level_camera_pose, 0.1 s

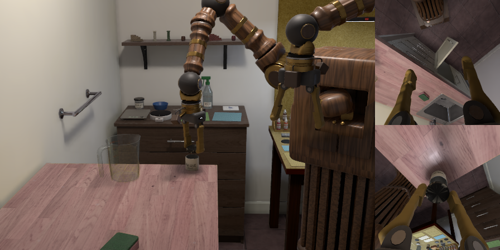R 15 467 1307, 5 100 4, -60 0 80, 48. L 259 286 978, 0 100 0, 78 0 -63, 100. Camera 546, 0 29 96, 100 1 0
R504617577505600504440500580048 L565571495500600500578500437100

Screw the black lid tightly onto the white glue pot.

R501620575512599509440500580038
